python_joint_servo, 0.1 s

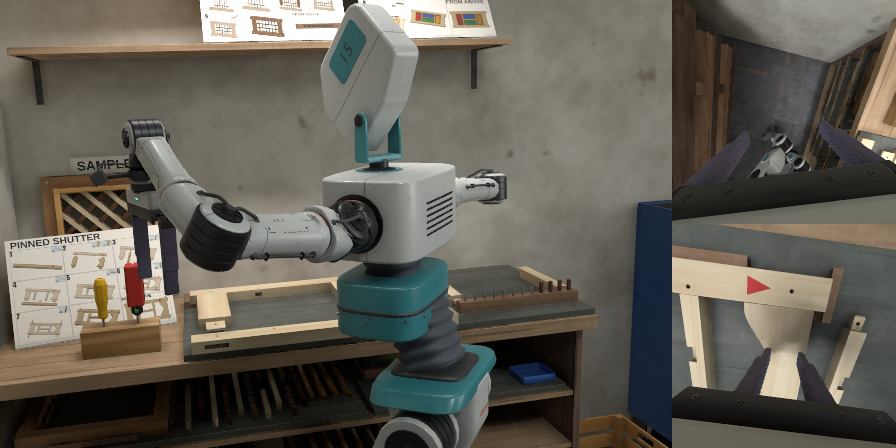R joints 102 110 -106 111 -91 90 53, 250 -528 79, -6 8 -99, -78 -63 -1, 48. L joints 147 81 -115 110 -70 116 -86, 330 420 306, 0 0 -100, 88 -47 0, 128. Torso joints 332. Base. Camera -506 1307 620, 46 -87 -19, -89 -46 -4
right.servo_j([1.782, 1.918, -1.851, 1.939, -1.583, 1.578, 0.926])
right.gripper.move(0.048)
left.servo_j([2.560, 1.417, -2.008, 1.925, -1.230, 2.022, -1.508])
left.gripper.move(0.128)
torso.move(0.332)
base.move(0.000, 0.000, 0.000)

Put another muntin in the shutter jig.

right.servo_j([1.771, 2.100, -1.822, 1.988, -1.654, 1.583, 0.806])
left.servo_j([2.558, 1.420, -2.009, 1.929, -1.234, 2.019, -1.508])
torso.move(0.334)
